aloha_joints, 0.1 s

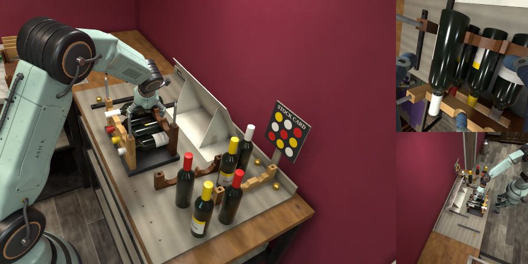R joints -32 24 101 -144 -32 -70, 454 390 214, 15 51 -85, -23 -81 -53, 125, tips 0 -75 147, 60 35 146, -59 34 146. Torso joints 311. Base. Camera 127 -448 868, 44 62 -65, 86 -49 11
[-0.564, 0.412, 1.759, -2.508, -0.554, -1.225, 0.88, 0.000, -0.075, 0.147, 0.060, 0.035, 0.146, -0.059, 0.034, 0.146, 0.311, 0.000, 0.000, 0.000]

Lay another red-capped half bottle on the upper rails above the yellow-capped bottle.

[-0.512, 0.376, 1.763, -2.466, -0.638, -1.042, 0.85, 0.000, -0.068, 0.147, 0.060, 0.034, 0.146, -0.059, 0.034, 0.146, 0.311, 0.000, 0.000, 0.001]
